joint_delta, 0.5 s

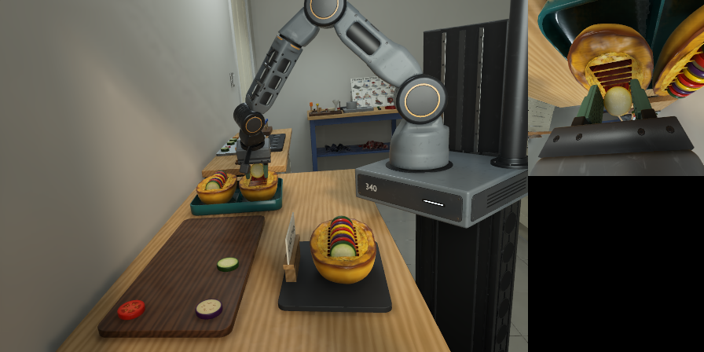R joints 48 35 110 -42 37 115, 302 -385 950, -25 -34 -91, 79 -61 1, 44. Torso joints 578. Base. Camera 902 586 1253, -52 -81 -27, -82 56 -10

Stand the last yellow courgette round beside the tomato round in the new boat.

R510507497507488488499 B500500500
